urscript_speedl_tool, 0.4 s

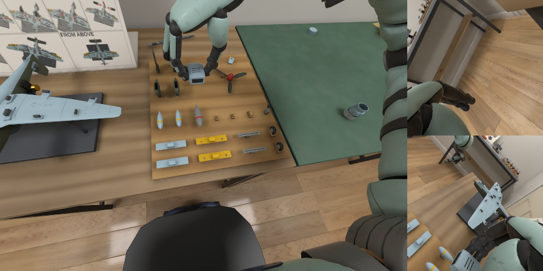R -3 160 187, 0 100 1, -99 0 -15, 21, tips 13 21 104, 20 55 106, 6 55 105. L -544 387 -197, 5 98 -21, 100 -4 2, 81, tips 13 10 103, 18 -89 104, 3 -90 105. Base. Camera 1156, 6 91 42, 100 -7 0

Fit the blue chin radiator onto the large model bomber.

speedl(in_tool([0.003, 0.000, -0.013, 0.00, -0.01, 0.01]), a=5) # right
rq_move(235) # right
set_thumb([0.000, 0.000, 0.000]) # right
set_index([0.000, 0.000, 0.000]) # right
set_middle([0.000, 0.000, 0.000]) # right
speedl(in_tool([-0.002, 0.001, -0.008, 0.00, 0.00, 0.00]), a=5) # left
rq_move(0) # left
set_thumb([0.000, 0.000, 0.000]) # left
set_index([0.000, 0.000, 0.000]) # left
set_middle([0.000, 0.000, 0.000]) # left
set_base([0.000, 0.000, 0.000])
